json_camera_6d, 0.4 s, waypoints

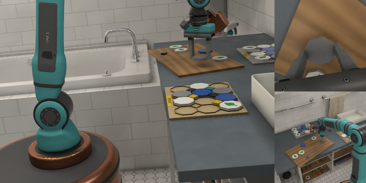R 243 -140 1487, 9 94 33, -83 -11 55, 57. Camera 415, -9 -94 -32
{"arm": {"position": [0.243, -0.140, 1.487], "rotation": [-0.550, 0.322, -0.770, -0.830, -0.108, 0.548], "gripper": 0.057}}

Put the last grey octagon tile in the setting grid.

{"arm": {"position": [0.224, -0.090, 1.322], "rotation": [-0.617, 0.304, -0.726, -0.782, -0.133, 0.609], "gripper": 0.047}}
